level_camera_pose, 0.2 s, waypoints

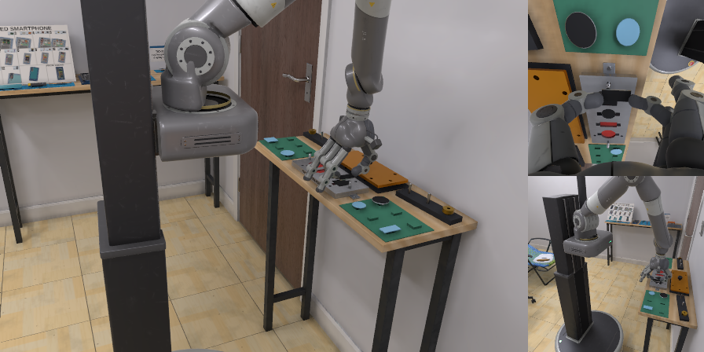R 240 522 1200, -5 99 9, -91 -1 -41, 39, tips 0 -32 158, 30 96 176, 0 30 160, -30 101 173. Base. Camera 1427, 1 40 91, 100 -3 0
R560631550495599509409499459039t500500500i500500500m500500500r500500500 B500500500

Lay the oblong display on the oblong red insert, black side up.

R556631563493599514409499459024t500505498i500498501m500492497r500495502
